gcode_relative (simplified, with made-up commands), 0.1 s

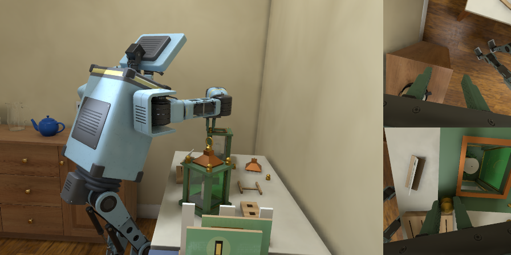R 579 -75 219, 0 -1 -100, 87 -49 0, 24. L 469 401 390, 0 0 -100, -70 -72 0, 55. Base. Camera -669 -1147 622, 69 68 -24, 71 -70 5

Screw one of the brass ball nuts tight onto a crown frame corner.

T1 G91 G1 X0.0 Y0.0 Z0.0 A0.2 B-0.2 C-11.4 S0.0
